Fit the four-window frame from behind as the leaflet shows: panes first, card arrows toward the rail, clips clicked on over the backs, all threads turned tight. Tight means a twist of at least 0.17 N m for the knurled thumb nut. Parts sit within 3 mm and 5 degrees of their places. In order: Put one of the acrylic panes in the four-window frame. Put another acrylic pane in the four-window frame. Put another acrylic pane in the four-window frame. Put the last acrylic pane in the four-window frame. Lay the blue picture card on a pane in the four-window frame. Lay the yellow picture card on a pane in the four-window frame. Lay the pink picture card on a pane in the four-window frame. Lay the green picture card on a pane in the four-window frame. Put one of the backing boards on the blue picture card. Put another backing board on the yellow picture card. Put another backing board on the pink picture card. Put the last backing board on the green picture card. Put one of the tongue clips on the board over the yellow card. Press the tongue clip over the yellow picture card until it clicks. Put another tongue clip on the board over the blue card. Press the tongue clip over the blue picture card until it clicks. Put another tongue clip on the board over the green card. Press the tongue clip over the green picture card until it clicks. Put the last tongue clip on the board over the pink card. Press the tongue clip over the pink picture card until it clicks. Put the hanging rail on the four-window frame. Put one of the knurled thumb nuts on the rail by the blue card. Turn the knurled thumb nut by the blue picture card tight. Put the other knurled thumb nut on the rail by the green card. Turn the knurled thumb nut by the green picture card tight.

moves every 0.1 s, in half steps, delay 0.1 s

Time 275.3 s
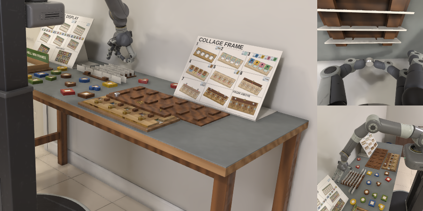C519 R461620793513596526427492567021t500476658i530609669m500519660r470610668e413483722

R529500378499498502500
R532500377499494502500t500503499i500499500m500496499r500499501
R533500378499490502500i500498501r500497502
R535500379497490501500i500496502m500495498r500495503
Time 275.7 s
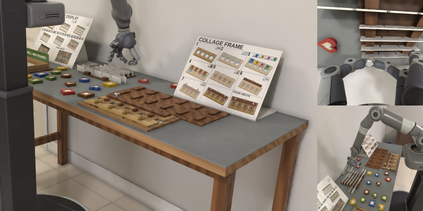C519 R468619763512596527424492564020t500476658i530608669m500519660r470608669e433467705

R537500380498490499500t500503499i500494503r500495503
R536500381500490500500i500494503r500495503
R536500381499490502500i500495503r500496502
R537502380499488502500
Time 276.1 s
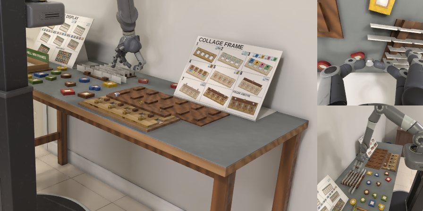C519 R476619736510596527419492558020t500476658i530602672m500519660r470602673e450462685

R536502381500488500500
R535500379500490500500
R535500379499490502500
R537500380499490502500r500499500
